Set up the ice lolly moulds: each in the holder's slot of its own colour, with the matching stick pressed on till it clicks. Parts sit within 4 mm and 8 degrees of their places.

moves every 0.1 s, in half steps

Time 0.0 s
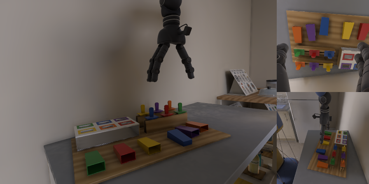C506 R533501391500600500410500456152t500408677i515590678m485590678e639383395

R500498497
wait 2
R498498496e496500505
Re495496509
Re495494509
Re497494510
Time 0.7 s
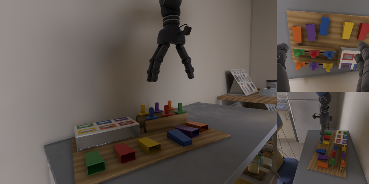C506 R533501391500600500410500456152t500408677i515590678m485590678e638382396

R500500497e495492512
Re494490513
Re493490512
Re493488512
Re494488513
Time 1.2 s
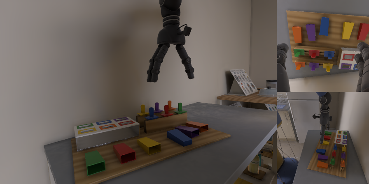C506 R533501391500600500410500456152t500408677i515590678m485590678e636378398

Re493488515
Re493488515
Re491486514
Re491486514
Re491486514
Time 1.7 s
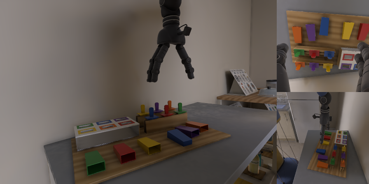C506 R533501391500600500410500456152t500408677i515590678m485590678e634373401

Re493486512
Re493488512
R498496496e493488512
Re491486511
Re492488509
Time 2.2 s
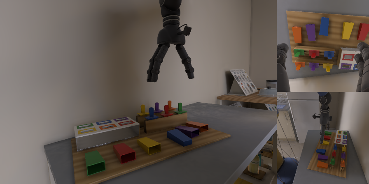C506 R533501391500600500410500456152t500408677i515590678m485590678e631369404

Re495492509
Re496496507
R500496497e498496506
Re498496506
hold
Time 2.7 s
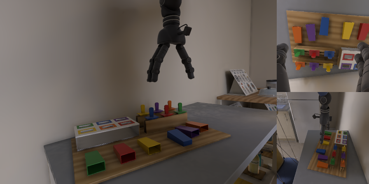C506 R533501391500600500410500456152t500408677i515590678m485590678e630366405

hold
hold
hold
hold
R509494492502500501500t500502500i500498500m500498500
R517494488505500504500t500511500i500489500m500489500
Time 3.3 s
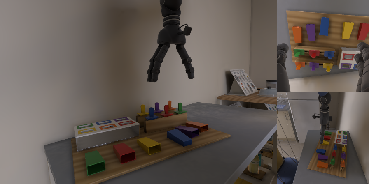C506 R534501391500600500410500456152t500409677i515590678m485590678e631366406

R523504488509502505500t500512500i500488500m500488500
R526518488512502507500t500511499i500489499m500489499
R525530489515502510500t500508499i500490499m500490499
R523532488515504513500t500506500i500489500m500489500
R522532487515504513500t500506500i500488500m500488500e519520508
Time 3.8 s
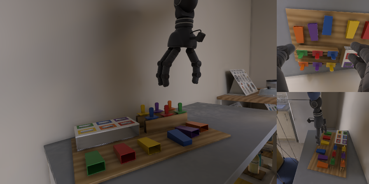C506 R540506389492599511410497457124t500425677i515571678m485571678e637369407

R522534487518504513500t500506500i500488500m500488500
R520532488518502513500t500507500i500488500m500488500
R519532487517502514500t500508500i500488500m500488500
R520534488517502514500t500508500i500488500m500488500
R520534488517504514500t500509500i500488500m500488500
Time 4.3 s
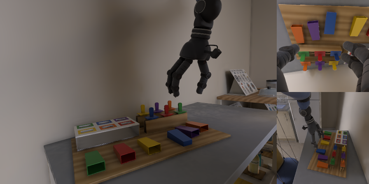C506 R545516387481595526409493459096t500435677i515554678m485554678e640375410

R519534490517504514500t500509500i500488500m500488500
R520534488518502513500t500510500i500488500m500488500
R517534488518502513500t500510500i500490500m500490500e511562515
R517534488515504513500t500510500i500495500m500495500e527582517
R519538490517504514500t500512500i500497500m500497500e526588516
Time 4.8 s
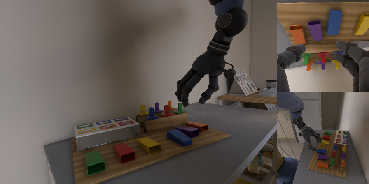C506 R550525385471587540409488461066t500449677i515538678m485538678e642389413

R518536491517502514500t500512500i500498500m500498500e527592515
R516536490517502514500t500502500i500496500m500496500e537600512
R517536488517502514500t500509498i500491498m500491498e535594508
R515536489518502515500t500503500i500498500m500498500e531584503
R513536487517502514500t500511498i500495499m500495499e547590500
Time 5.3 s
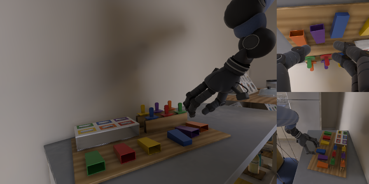C506 R554535384462576553410482460047t500462676i515532677m485532677e647411415

R512532489514502512500t500500501i500505501m500505501e555576496
R513534490512502510500e555550496
R511530491511502509500e524504499
R507532488e466456503
R501518490503500503500e434434505
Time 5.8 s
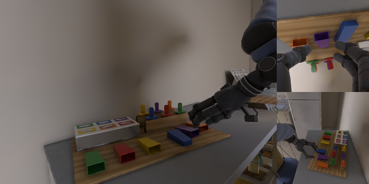C506 R558545383457567560411479460051t500462677i515536678m485536678e654423415

R494502495e445440504
Re473464501
hold
hold
R494506498
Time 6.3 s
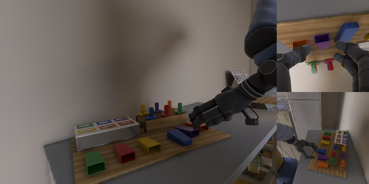C506 R558546383457567561411479460051t500462677i515536678m485536678e648417415

R489524504e439466496
R482534516e436468496
R478532526e462484499
R478524526499500502500e494500501
R484512523e517506501
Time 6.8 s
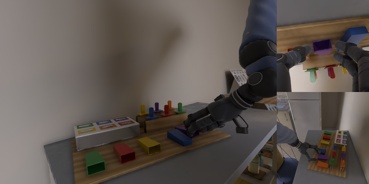C506 R554554388457567561411479460052t500462677i515536678m485536678e640415415

R489502517e513500503
Re499494502
hold
hold
hold
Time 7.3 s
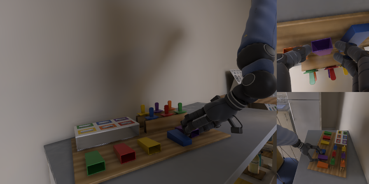C506 R553554390456567560411478460051t500462677i515536678m485536678e642416415

hold
hold
R497496495
R497494495
hold
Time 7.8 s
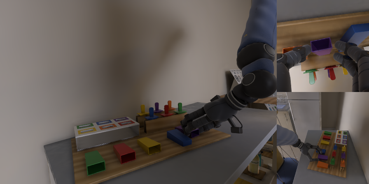C506 R552554390456567560411478460052t500462677i515536678m485536678e643417415

hold
Rt500501500i500499500m500499500
R500498497t500510500i500491500m500491500e506500499
Rt500503500i500498500m500498500e517506504
R501498498t500507498i500494499m500494499e520508501
R500496500t500500499i500499500m500495500e520506501
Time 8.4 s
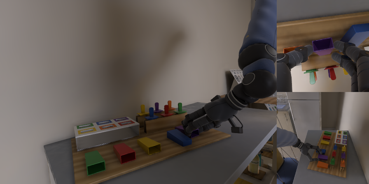C506 R553554390457567560411478460041t500468676i515533678m485531678e646419415

R501496498i500499500m500495500e522506502
Rm500496500e518506500
R500496497t500503499i500497499m500499499
R497494497t500509498i500493498m500496498
R497492497t500514496i500488497m500492497
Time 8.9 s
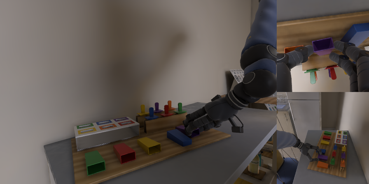C506 R553554390456567560411478460037t500469676i515533678m485525677e650421415

R497486497
R498468496501498498500t500512497i500486497m500494499
R498450493504496495500
R495442493507490488500i500485496m500498500e554518498
R490446494510482482500t500512497i500484496m500498500e532518496
